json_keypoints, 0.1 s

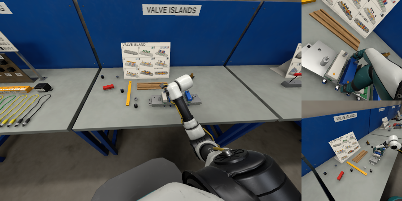R 491 -367 62, -1 0 -100, 94 -33 0, 85, tips 15 -2 125, 23 99 126, 6 98 126, -10 43 56, -22 42 51. Base. Head -23 46. Camera 88 -36 571, 61 -27 -74, -39 -92 2
{"arm": {"points": [491.9, -367.1, 182.2, 441.8, -350.1, 62.4, 540.8, -384.6, 62.0], "thumb": [15.3, -1.7, 125.3], "index": [23.3, 98.6, 126.2], "middle": [6.4, 97.7, 125.8], "ring": [-10.0, 43.0, 55.6], "little": [-21.8, 41.6, 51.0]}, "base": [0.0, 0.0, 0.000], "head": [-0.402, 0.795]}

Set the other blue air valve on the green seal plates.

{"arm": {"points": [491.9, -367.1, 182.2, 436.5, -348.2, 62.5, 546.0, -386.3, 62.0], "thumb": [15.3, -9.8, 123.4], "index": [23.3, 105.6, 124.2], "middle": [6.4, 104.8, 125.0], "ring": [-10.0, 40.0, 58.6], "little": [-21.8, 40.6, 55.0]}, "base": [0.0, -0.1, 0.000]}
